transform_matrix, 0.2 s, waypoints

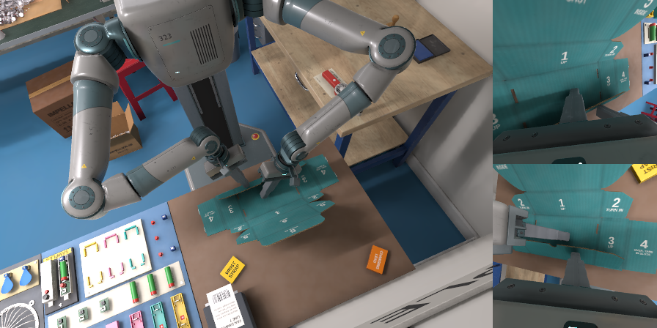R 451 4 50, 23 27 -94, -1 -96 -28, 0. L 504 52 16, 4 -47 -88, -4 -88 47, 0. Base. Camera 890 -39 999, -47 7 -88, 36 92 -12
right matrix: 0.974 -0.012 0.226 0.451 -0.074 -0.960 0.269 0.004 0.214 -0.278 -0.936 0.050; gripper: 0.000
left matrix: 0.998 -0.039 0.042 0.504 -0.015 -0.884 -0.468 0.052 0.055 0.466 -0.883 0.016; gripper: 0.000
base: 0.000 0.000 0.000

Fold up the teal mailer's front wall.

right matrix: 0.982 -0.007 0.189 0.443 -0.079 -0.923 0.377 -0.017 0.172 -0.385 -0.907 0.052
left matrix: 0.998 -0.040 0.051 0.503 -0.012 -0.890 -0.456 0.052 0.063 0.454 -0.889 0.008
base: 0.000 0.000 0.001
